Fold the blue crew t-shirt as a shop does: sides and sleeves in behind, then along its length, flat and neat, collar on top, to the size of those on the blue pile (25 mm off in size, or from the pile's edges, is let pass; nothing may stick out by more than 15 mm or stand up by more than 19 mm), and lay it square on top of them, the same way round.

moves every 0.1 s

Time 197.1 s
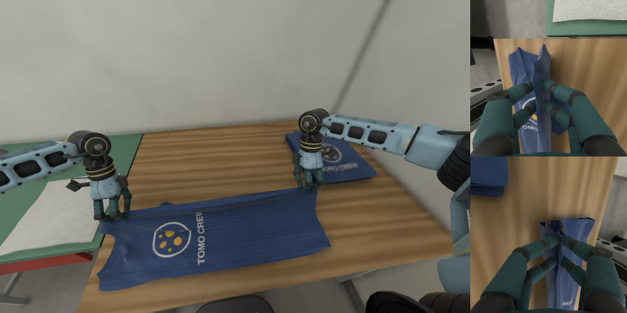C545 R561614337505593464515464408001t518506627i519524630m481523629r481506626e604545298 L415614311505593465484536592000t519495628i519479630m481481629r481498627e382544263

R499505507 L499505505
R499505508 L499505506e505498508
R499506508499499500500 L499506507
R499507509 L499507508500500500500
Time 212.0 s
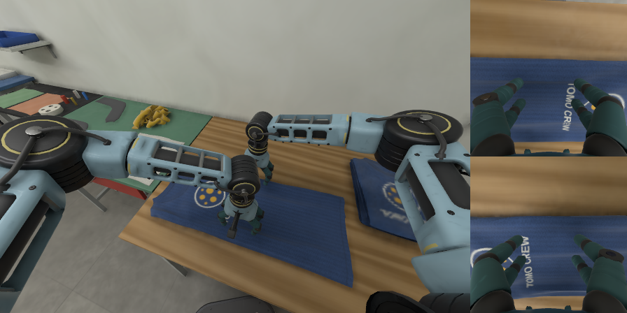C545 R519619351501600500595499470075t518454631i519546632m481546631r481455631e581544311 L505619308500600500405500530074t519545631i519455631m481454631r481545631e433539297

hold
L500499498
hold
hold
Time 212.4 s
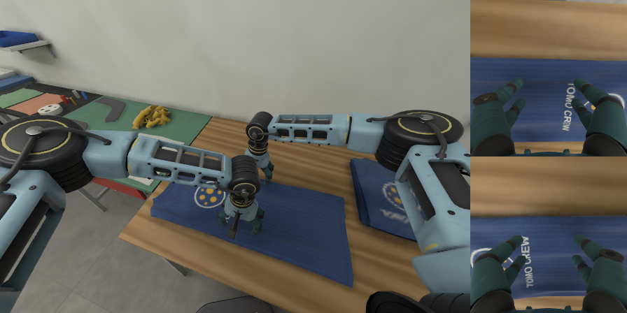C545 R519619351501600500595499470075t518454631i519546632m481546631r481455631e581544311 L505619307500600500405500530074t519545631i519455631m481454631r481545631e433538297

hold
R499503499 L499503499
R500506499 L499506499
R500510499 L500510498
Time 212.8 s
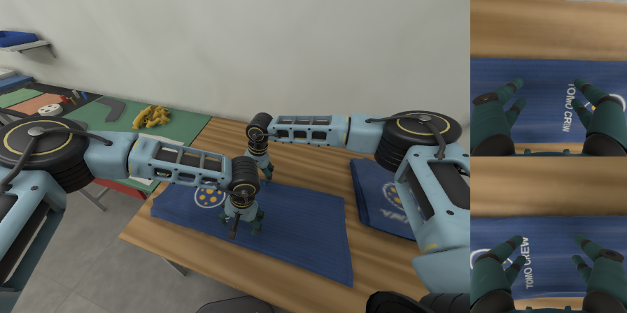C545 R519620351501600500595499470075t518454631i519546632m481546631r481455631e581544311 L505620307500600500405500530074t519545631i519455631m481454631r481545631e434539297

R500512499 L500512498
R499514499 L500515498
R499515500 L499516499
R499516499 L499517499
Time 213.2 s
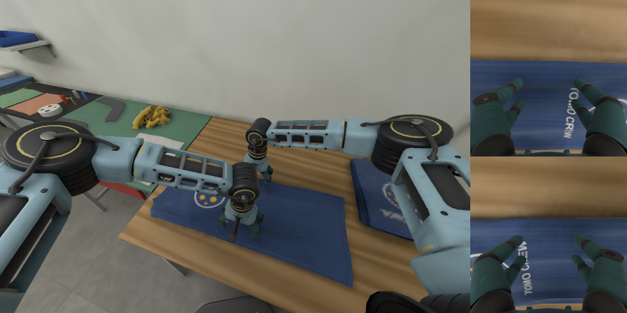C545 R519624351501600500595499470075t518454631i519546632m481546631r481455631e580546311 L505624307500600500405500530074t519545631i519455631m481454631r481545631e434541297

R499516499 L499516498
R500516499 L499516498
R500515500 L499515498
R500513499500500501500 L500513498
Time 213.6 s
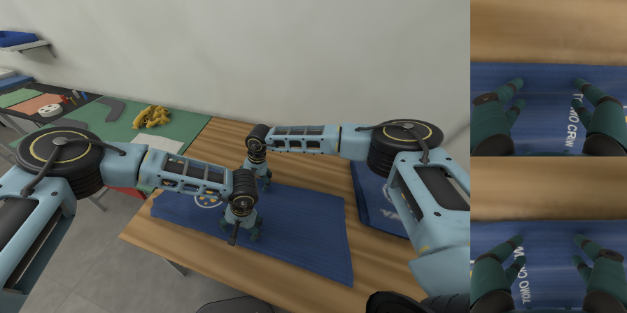C545 R519630351501600500595499470075t518454631i519546632m481546631r481455631e579549311 L505630307500600500405500530074t519545631i519455631m481454631r481545631e435544298

R500511499 L500511499
R500507499 L499508499
R500504499 L499504499
hold
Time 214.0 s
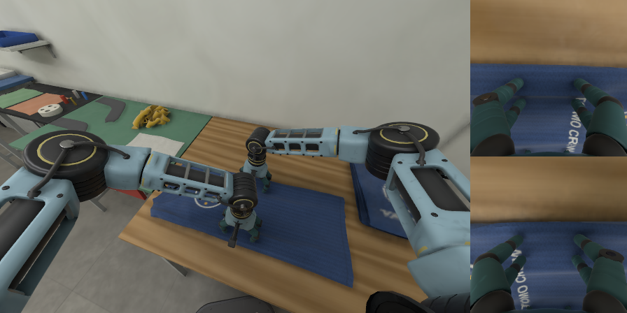C545 R519632351500600500595500470075t518454631i519546632m481546631r481455631e579551311 L505632307500600500405500530074t519545631i519455631m481454631r481545631e436546298

hold
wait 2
R499500499 L500501499
R499502499 L500502499
R499503499 L500503499
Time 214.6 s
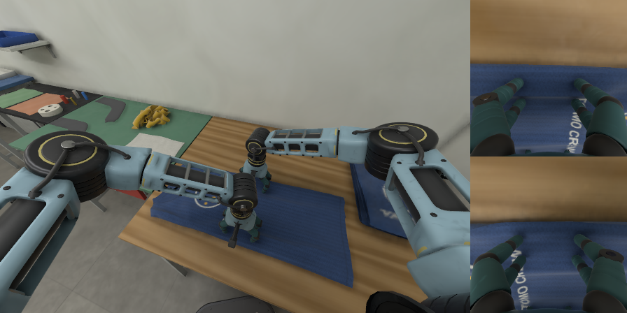C545 R519633351500600500595500470075t518454631i519546632m481546631r481455631e579551311 L505633307500600500405500530074t519545631i519455631m481454631r481545631e436546298

R500503499 L499503499
R500503499 L499504499
R500503499 L499504499
R499503499 L499504499
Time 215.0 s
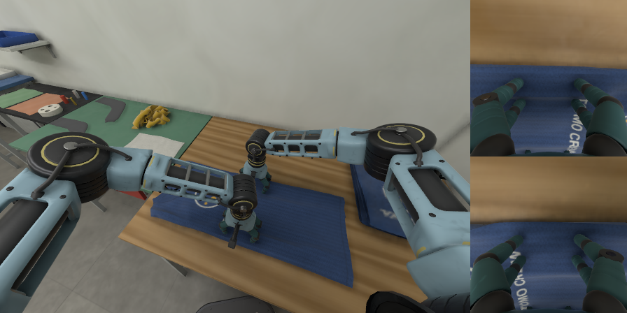C545 R519634351500600500595500470075t518454631i519546632m481546631r481455631e579551311 L505634307500600500405500530074t519545631i519455631m481454631r481545631e436546298

R499504499 L499504499
R499504499 L499504499
R500504499 Lr500501500
R500503499i500500499
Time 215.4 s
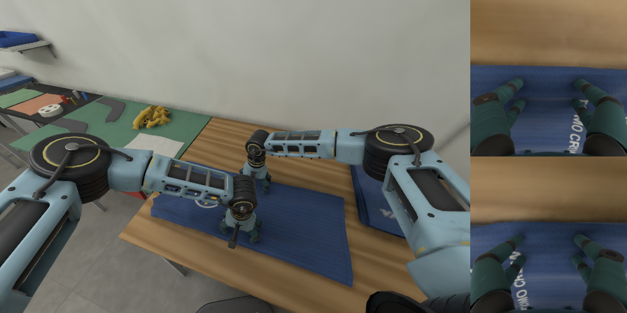C545 R519634352500600500595500470075t518454631i519546631m481546631r481455631e578552312 L505635307500600500405500530075t519546631i519455631m481454631r481545631e436547298

L499502499
Li500499500
L499503499
hold
R500502499r500499500 Lt500501500
Rt500500501i500500501 L499502499r500501500
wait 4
Rt500503500i500495500m500495500r500505500 Lt500495500i500505500m500505500r500495500
hold
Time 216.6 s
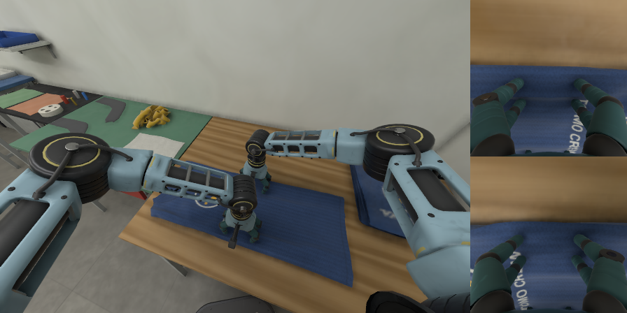C545 R519634352500600500595500470074t518455632i519545631m481545631r481456631e579552312 L505634307500600500405500530072t519544631i519456631m481455631r481545631e436547298

Rt500503499r500505500 L499503499t500495500i500505500r500495500
Rt500504499i500495500m500495500r500505500 Lt500495500i500505500m500505500r500495500
Rt500504500i500495500m500495500r500505500 Lt500495500i500505500m500505500r500494500
Rt500506500i500495500m500495500r500505500 Lt500495500i500505500m500505500
Ri500495500m500495500r500505500 L499502500t500495500i500505500m500505500r500494500
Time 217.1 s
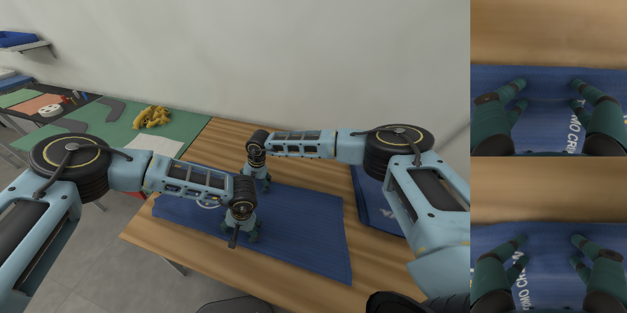C545 R519634352500600500595500470066t518459631i519541631m481541631r481460631e579552312 L505634307500600500405500530064t519539631i519459631m481459631r481540631e436547298

Rt500505500i500495500m500495500r500505500 Lt500495500i500505500m500505500
Rt500505500i500495500m500494500r500505500 Lt500495500i500505500m500506500r500495500
Rt500505500i500500501m500500501r500500501 L499503499t500495500i500500501m500500501r500495500
Rt500505500i500501500m500501500r500499500 Lt500495500i500499500m500499500r500495500
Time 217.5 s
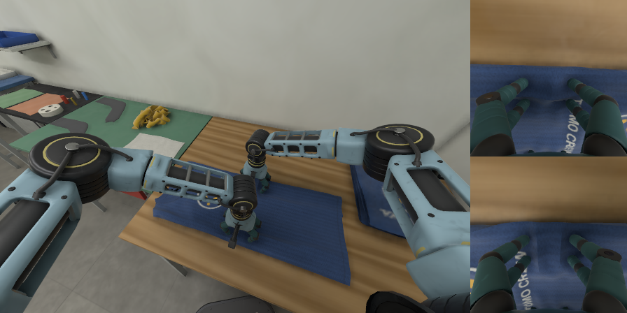C545 R519634352500600500595500470058t518465631i519539631m481539631r481463631e579552312 L505634307500600500405500530057t519535631i519462631m481461631r481536631e436547298

Rt500505500 Lt500495500r500495500
Rt500505500 Lt500495500r500495500
R500503498t500505500 L500502499t500495500r500495500
Rt500505500 Lt500495500
Rt500505500 Lt500495500r500501500
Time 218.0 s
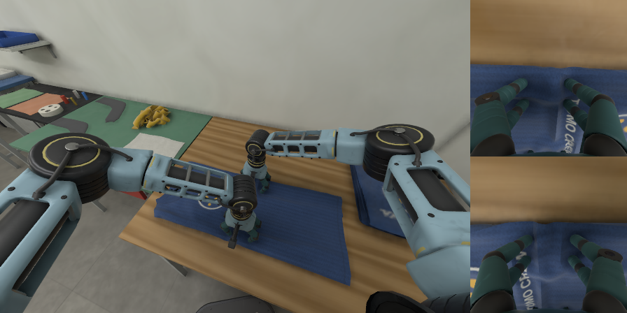C545 R519634352500600500595500470055t518469631i519540631m481540631r481463631e579552312 L505634307500600500405500530053t519530631i519461631m481460631r481532631e436547298

Rt500505500 Lt500495500
Rt500505499i500491500m500491500r500509500 Lt500495500
Rt500514497i500476497m500476497r500524496 L500503499t500495500
R500502499t500522492i500463490m500463490r500536489 Lt500495500
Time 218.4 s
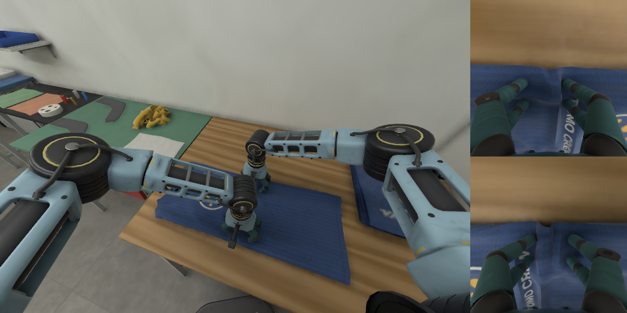C545 R519634352500600500595500470041t518476630i519533631m481533631r481471630e579552312 L505634307500600500405500530049t519526631i519461631m481460631r481532630e437547298

Rt500523491i500463487m500463487r500535486 Lt500495500
Rt500519493i500473488m500472488r500526488 L500502499t500495500
R500501499t500515495i500480491m500479491r500520491 L500502499t500495500
R500502499t500516495i500480491 Lt500495500
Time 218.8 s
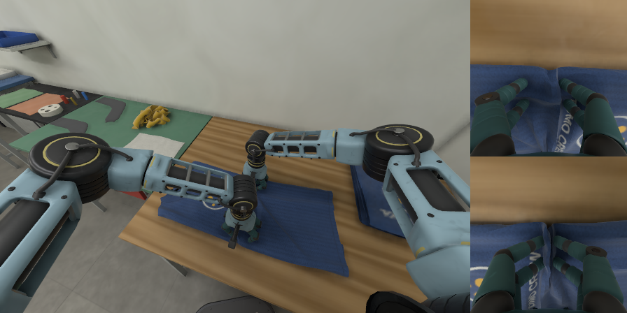C545 R519635352500600500595500470007t519489627i519513627m481513626r481490626e579552312 L505634307500600500405500530045t518522631i519461631m481460631r481532630e437547298

Rt500516494i500479490m500479490r500521490 Lt500496499i500508500m500508500r500493500
Rt500517493i500477489m500478489r500522489 Lt500487495i500523497m500523497r500479496
R501503499t500517492i500476488m500477488r500522488 Lt500479491i500536491m500536491r500467489
Rt500517492m500476488r500522488 Lt500478490i500535487m500536488r500467486
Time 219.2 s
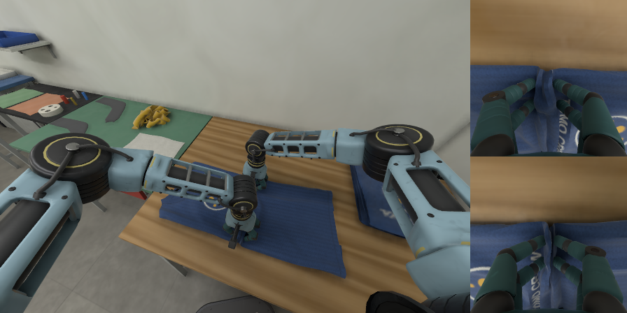C545 R519635352499600500595501470007t519491628i519514628m481513627r481491627e579552312 L505635307500600500405500530014t518509627i519479629m481479629r481514627e437547298

Ri500475487 L499502500t500483493i500526489m500526489r500476489
Rt500518492 Lt500484494i500523490m500521491
Rr500523487 L499502500i500524489r500482491
Rt500518491m500476487 Lt500484492i500525488m500523489r500481490
R501503499i500474486m500475487 L500503500t500483492i500526488r500480490
Rt500518491r500524487 Lm500524489
Li500527487m500524488r500480489
Lt500483491i500528486m500525488r500480488
R501503499i500473486r500524486
Lr500479488
Rt500519490 L500502499t500483491
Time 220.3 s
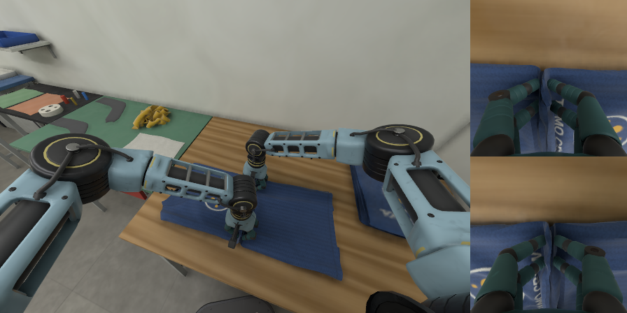C545 R519634352499600500595501470006t519491629i519514629m481513628r481491628e579552312 L505635307500600500405500530006t519504628i519482629m481484628r481507626e437547298

hold
hold
L500503499i500529486m500526487
R501502499
hold
R501503499i500473485
Lt500482491
hold
L500502500t500482490
Li500530485
L500503500
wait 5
L500502499
hold
L500503499
hold
hold
R500499499 L500499500
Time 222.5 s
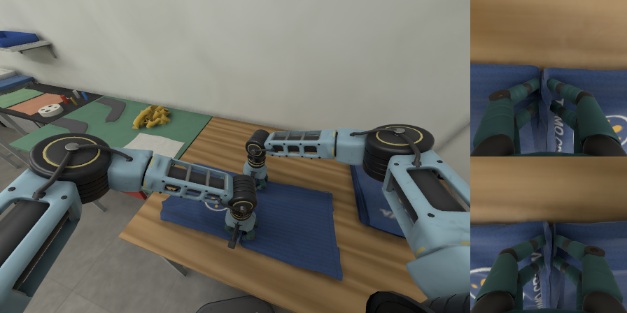C545 R519634352500600500595500470006t519491629i519514629m481513628r481491628e579552312 L505634307500600500405500530006t519504628i519481630m481484629r481507627e436547298

R499495499 L499495500
R498490500 L498491500
R497486500 L497487500r500478487
R496483500m500475486 L496484499501500501500
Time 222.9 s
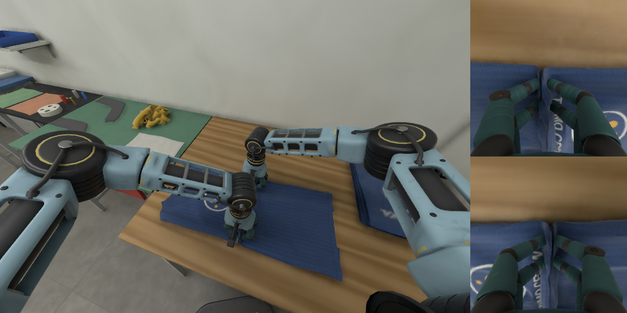C545 R518631351500600500595500470006t519491629i519514629m481512628r481491628e579551311 L504632307500600500405500530006t519503628i519481630m481484629r481507627e435546298

R495482500 L495482500
R495481500500500501500 L495480500t500482490
R494480501 L494480501500500501500
R493479501501500501500 L494480501500500501500m500527486
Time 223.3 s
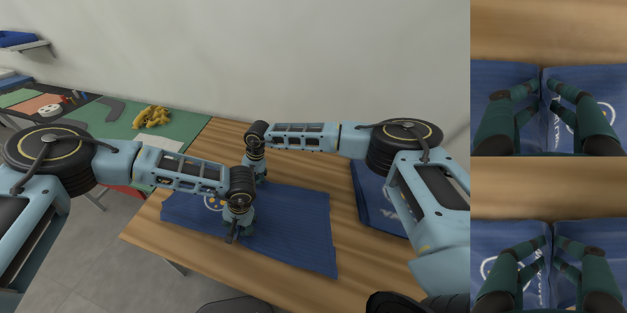C545 R517626352499600500595501470006t519491629i519514629m481512628r481491628e579548311 L503626308499600501405499530006t519503629i519481630m481484629r481507627e433542297

R492479501501500501500 L492480501500500502500i500531484
R491480501 L491480501
R490480502500500502500 L491480502t500482489
R490481502 L490481502500500502500r500477486
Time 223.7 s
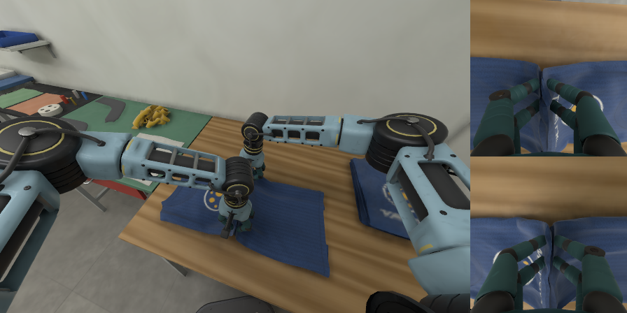C545 R514619353497600501595503470006t519491629i519514629m481512628r481491628e578546312 L500619308497600501405497530006t519503629i519481630m481484629r481507627e431539297

R490482502 L490482502
R490483502501500501500 L490483502501500502500
R491484502 L491485501
R492486501501500501500 L492487502
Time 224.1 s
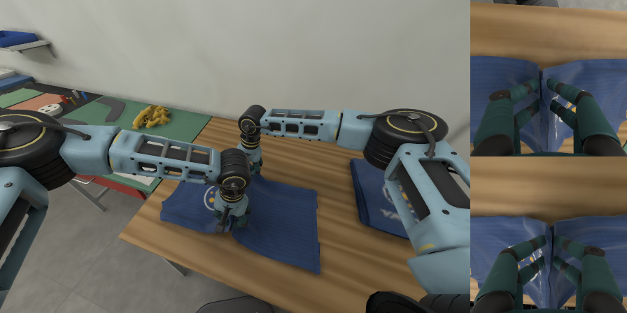C545 R511614354496600501595504470006t519491629i519514629m481512628r481491628e576544312 L497614309496600501405496530006t519503629i519481630m481484629r481507627e428536296

R492489501 L492489501
R494493500 L494492500500500501500
R497496500
hold
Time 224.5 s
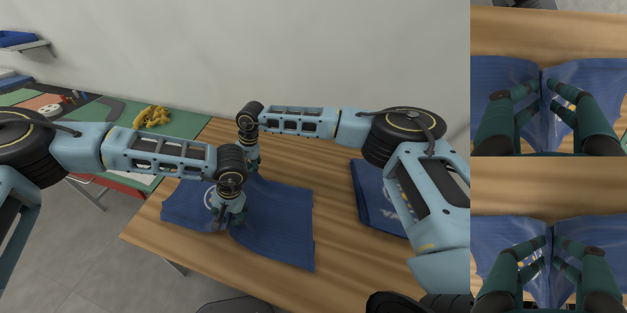C545 R510612354496600501595504470006t519491629i519514629m481512628r481491628e575543312 L496612310495600501405495530006t519503629i519481630m481484629r481507627e427534295

hold
R500499499
hold
R499499499
R496497500500500501500 L497497500
R493495501 L493495501
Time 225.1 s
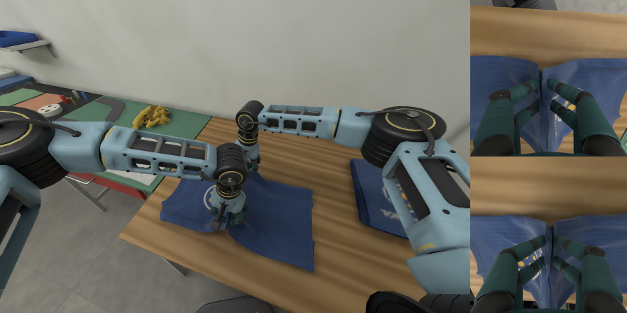C545 R509611354495600501595505470006t519491629i519514629m481512628r481491628e575543312 L495611310495600501405495530006t519503629i519481630m481484629r481507627e427534295

R491492502 L490493502501500501500
R489491502501500501500 L488491503
R487490502501500502500 L488490503501500502500
R487489503 L487489503
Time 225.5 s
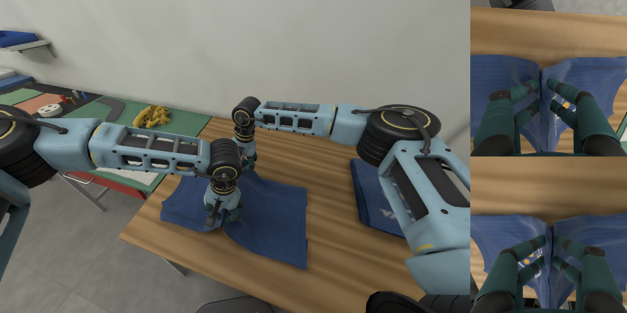C545 R506609356494600502595506470006t519491629i519514629m481512628r481491628e573543313 L492609311494600502405493530006t519503629i519481630m481484629r481507627e424532294

R486488503501500502500 L487489503500500502500
R486487503501500502500 L486488504500500502500
R485486504501500502500 L485487504501500502500
R485486504501500502500 L485486504501500502500
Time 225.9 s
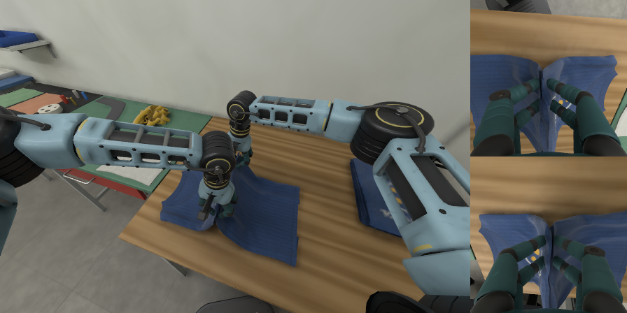C545 R501605357492600502595508470006t519491629i519514629m481512628r481491628e569542313 L487605313492600503405492530006t519503629i519481630m481484629r481507627e421530292

R485485504501500502500 L485485503501500502500
R485485503501500502500 L485485504501500502500
R485483503501500503500 L485484504501500503500
R485483503 L485483504
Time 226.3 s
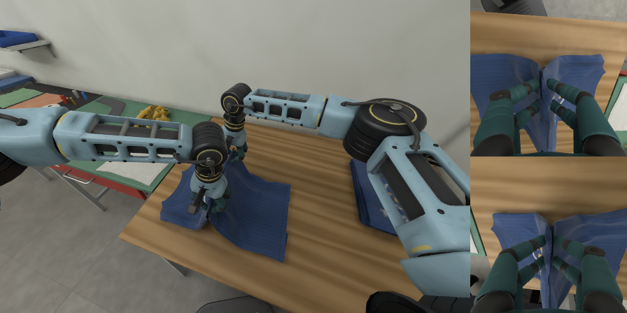C545 R497600359490599503595511470006t519491629i519514629m481512628r481491628e566540314 L483600314490599504405489530006t519503629i519481630m481485629r481507627e417528290

R486482504501500503500 L485482503
R486481504 L485481503501500502500
R487480503501501503500 L487481503501500503500
R487480502501501503500 L487480503
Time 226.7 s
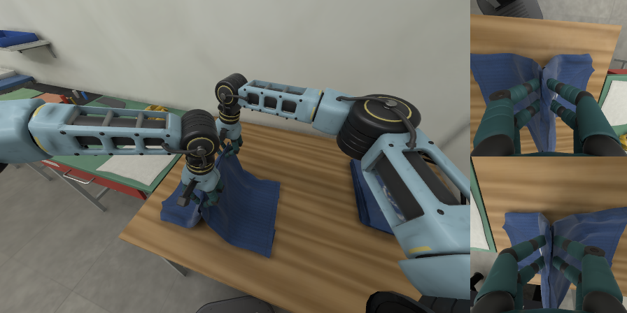C545 R492594360487599504594513470006t519491629i519514629m481512628r481491628e562539314 L478595316488599504406487530006t519503629i519481630m481485629r481507628e414526288

R489480502501500503500r500525485 L489480503501500503500
R489480502501500503500 L489480502501499503500
R490479502 L490479502501500503500
R491478502502500503500m500475486 L491479502501500503500
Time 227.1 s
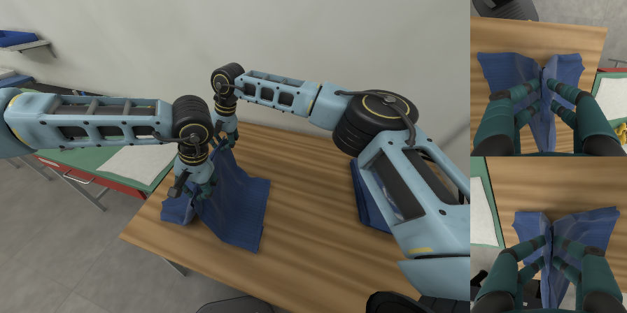C545 R489588361485599504594516470006t519491629i519514629m481512628r481491628e559537314 L474588317485599505406484530006t519503629i519481630m481485629r481507628e412523286

R492478501 L492479501
R493478501501500502500 L493479501500500502500
R494478501 L494478501500500502500
R494478501501500502500 L494478501
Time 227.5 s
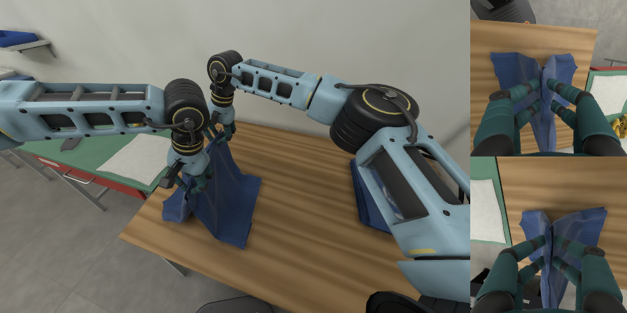C545 R486581362483598505594518470006t519491629i519514629m481512628r481491628e557534313 L472582318483598505406482530006t519503629i519482630m481485629r481507628e412520284

R495478500 L494478500501499502500t499481489
R495478500 L495478500
R496478500 L495478500501500502500
R495478500500500502500 L496478500
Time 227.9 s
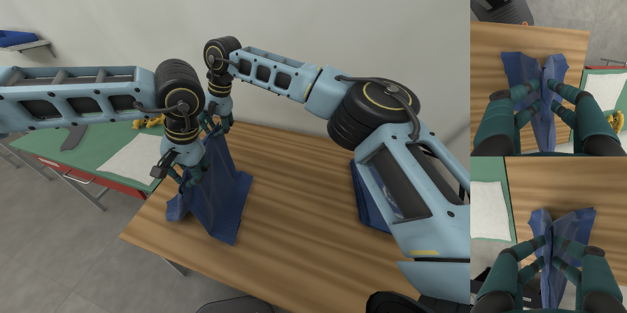C545 R484574363482598506593519470006t519491629i519513629m481512628r481491628e555532312 L470575318482598506406481530006t519504629i519482630m481485629r481507628e411518283

R496478500 L496479500
R497479500 L497479500500500502500
R497480500501500501500 L497480500e503490495
R498480499501500501500 L498480499
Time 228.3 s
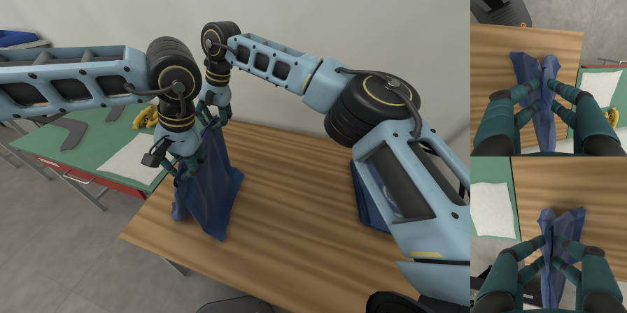C545 R483568363480598506593521470006t519491629i519513629m481512628r481490628e552529311 L469568318480598506407479530006t519504629i519482630m481485629r481507628e411515281

R498481498 L498481499501500501500
R499481499501500501500 L499482499501500501500
R499483499 L499483499
R500484499501500501500 L499484499
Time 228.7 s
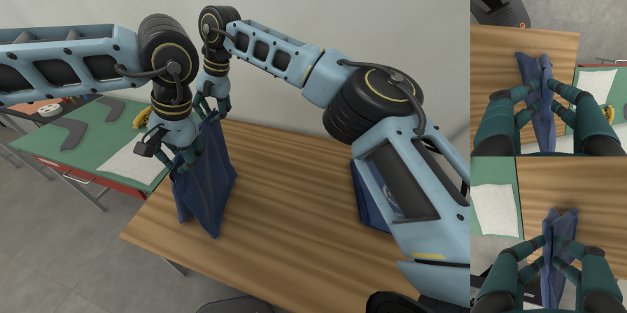C545 R483563363480598507593521470006t519491629i519513629m481512628r481490628e551527311 L468563319480598507407479530006t519504629i519482630m481485629r481507628e412512280

R500485498 L500485499500500501500
R500486498500500501500 L500486499
hold
R501494499500500501500 L500494499501500501500
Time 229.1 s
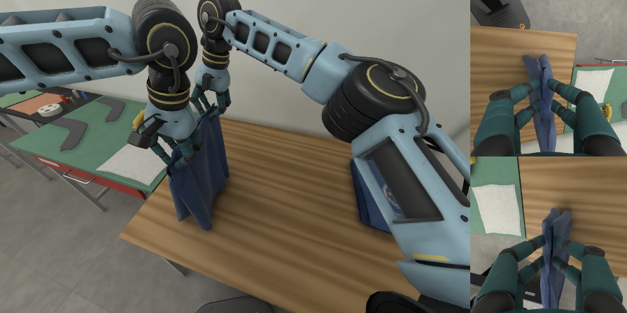C545 R482558363479598507593522470006t519491629i519513629m481512628r481490628e549525310 L468559319479598506407478530006t519504629i519482630m481485629r481507628e412511279

hold
hold
hold
hold
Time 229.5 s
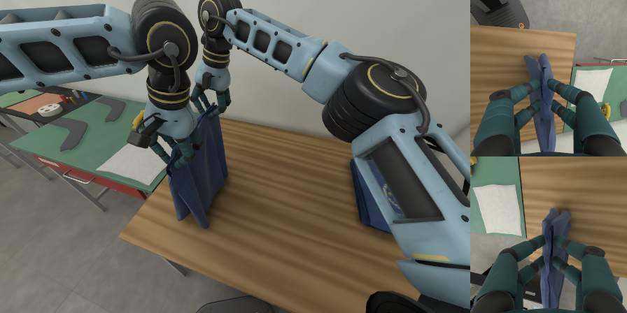C545 R482558363478597507593523470006t519491629i519513629m481512628r481490628e549525310 L468558319479597507407477529006t519504629i519482630m481485629r481507628e413511279

L500499498500500500500
R500497498e498496499 L500497498
R500491498e498490499 L500491498e500492501
R500482498e498481499 L501482499e501484501
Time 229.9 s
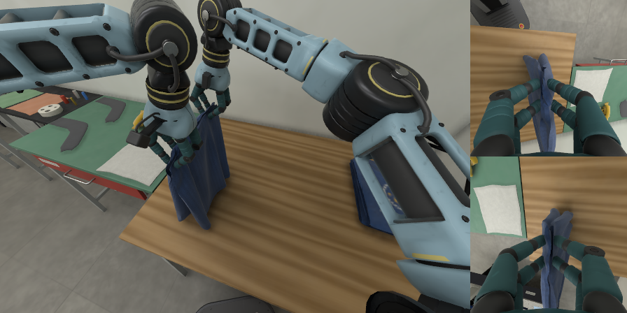C545 R482558363478597507593523470006t519491629i519513629m481512628r481490628e549525310 L468558318479597507407478530006t519504629i519482630m481485629r481507628e412511279

R501473498e497476499 L501473499e501477501
R501468498e495472499 L501468499e502473501
R501467498e496472499 L501468498e501472500
R501469499e496473500 L500470498e501472501
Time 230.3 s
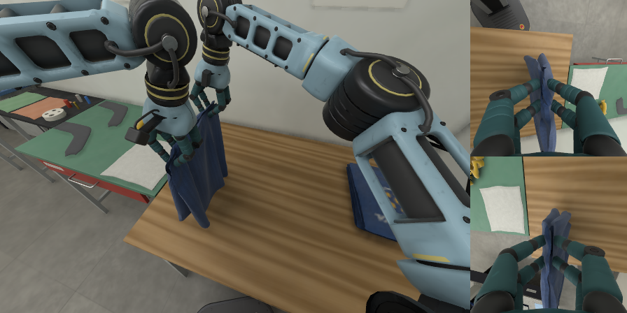C545 R482557363478597507593523470006t519491629i519513629m481512628r481490628e549525309 L468557318479597507407478530006t519504629i519482630m481485629r481507628e413511279

R501471499e497473500 L500471499e501472501
R501473499e498473500 L500472499e500473501
R501477498e500475501 L501477499e500475502
Re501483502 Le500482502
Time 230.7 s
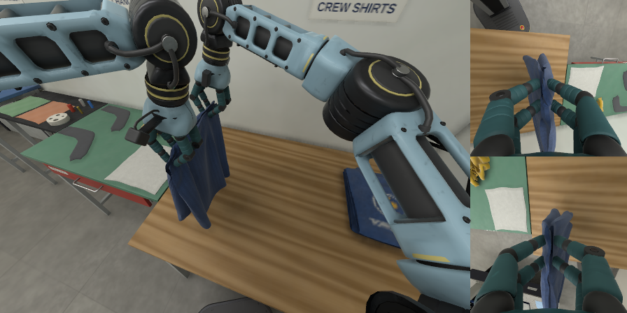C545 R482557363478597507593523470006t519491629i519513629m481512628r481490628e549525309 L468557319479597507407478529006t519504629i519482630m481485629r481507628e413511279

hold
hold
L500498499
hold
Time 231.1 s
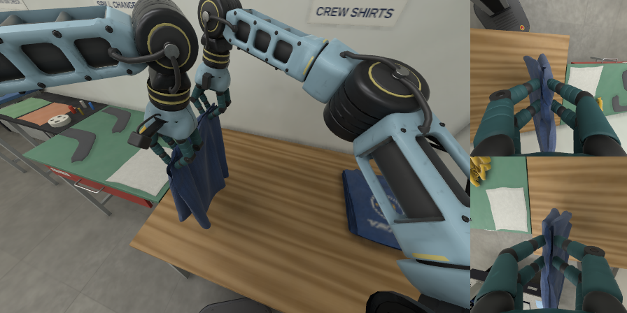C545 R482558363478597507593523470006t519491629i519513629m481512628r481490628e550524310 L468559319479597507407478530006t519504629i519482630m481485629r481507628e413511279

hold
hold
hold
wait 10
B501499495
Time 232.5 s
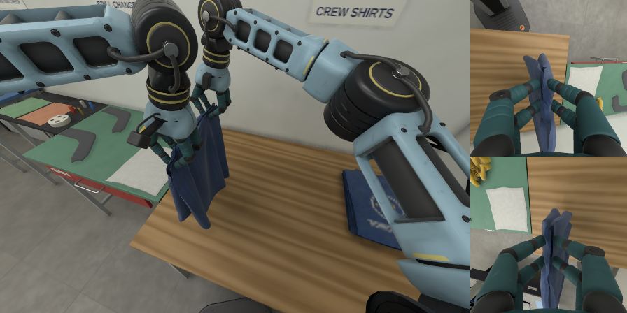C545 R482558363478597507593523470006t519491629i519513629m481512628r481490628e550524310 L468558318479597507407478530006t519504629i519482630m481485629r481507628e412511279

B504498487
B507497476
R502500501 B509496466
B512495457
